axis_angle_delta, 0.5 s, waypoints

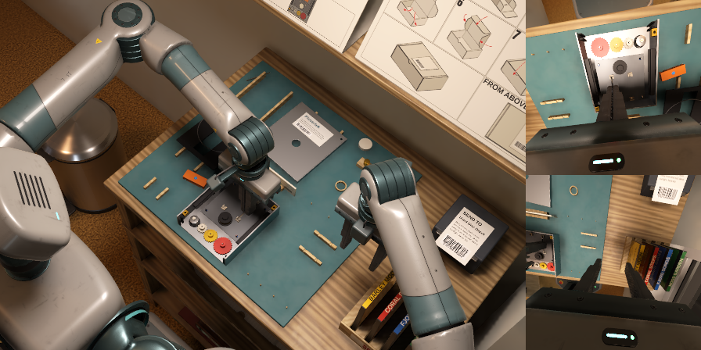R 499 -331 185, 0 0 -100, 1 -100 0, 56. L 484 -62 43, 0 0 -100, 0 100 0, 2. Base. Camera -27 -510 1331, 40 32 -86, 67 -74 3

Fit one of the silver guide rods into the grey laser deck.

right position: 0.0 0.1 -0.1
left position: 0.0 0.0 -0.6; gripper: 0.0
base: 0.0 0.0 0.0
